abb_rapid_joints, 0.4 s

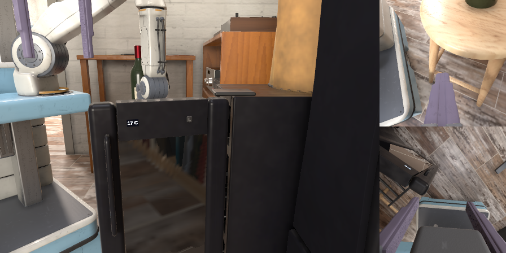R joints -43 20 87 0 73 43, 600 108 712, 0 0 -100, 0 -100 0, 80. L joints 45 45 135 -58 43 -2, 326 428 444, -66 15 -73, 26 97 -3, 0. Torso joints 307. Camera 1045 -68 701, -66 71 -25, 73 68 0
T_ROB_R: MoveAbsJ [-42.5,19.7,87.0,0.0,73.3,42.5], vmax, fine, tool0;
T_ROB_R: g_MoveTo 80.0;
T_ROB_L: MoveAbsJ [44.8,45.0,135.3,-58.1,42.6,-2.2], vmax, fine, tool0;
T_ROB_L: g_MoveTo 0.0;
Set_torso [307.1];

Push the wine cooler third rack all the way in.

T_ROB_L: MoveAbsJ [26.4,53.9,140.4,-76.2,25.4,21.2], vmax, fine, tool0;
T_ROB_L: g_MoveTo 0.1;
